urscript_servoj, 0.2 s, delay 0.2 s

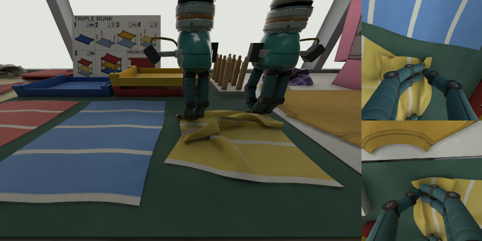R joints 86 64 -60 117 -98 91 71, 446 -174 17, 0 0 -100, -100 -1 0, 0, tips 0 -8 145, 12 5 144, -12 5 144. L joints 115 36 -87 103 -89 77 101, 427 -22 17, 0 0 -100, 99 17 0, 0, tips 0 9 145, 12 -4 144, -12 -7 145. Torso joints 398. Base. Head 0 32. Camera 187 0 145, 85 0 -53, 0 -100 0
servoj([1.4988, 1.1215, -1.0460, 2.0491, -1.7072, 1.5915, 1.2339]) # right
rq_move(255) # right
set_thumb([0.000, -0.008, 0.145]) # right
set_index([0.012, 0.005, 0.144]) # right
set_middle([-0.012, 0.005, 0.144]) # right
servoj([2.0000, 0.6332, -1.5235, 1.7964, -1.5465, 1.3424, 1.7592]) # left
rq_move(255) # left
set_thumb([0.000, 0.009, 0.145]) # left
set_index([0.012, -0.004, 0.144]) # left
set_middle([-0.012, -0.007, 0.145]) # left
set_torso([0.398])
set_base([0.000, 0.000, 0.0000])
set_head([0.0011, 0.5576])

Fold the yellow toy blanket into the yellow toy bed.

servoj([1.5097, 1.1254, -1.0382, 2.0533, -1.6926, 1.6026, 1.2370]) # right
set_thumb([0.000, -0.005, 0.144]) # right
set_index([0.012, 0.002, 0.143]) # right
set_middle([-0.012, 0.002, 0.143]) # right
servoj([2.0091, 0.6402, -1.5148, 1.8017, -1.5341, 1.3518, 1.7485]) # left
set_thumb([0.000, 0.005, 0.144]) # left
set_index([0.012, -0.002, 0.143]) # left
set_middle([-0.012, -0.003, 0.143]) # left
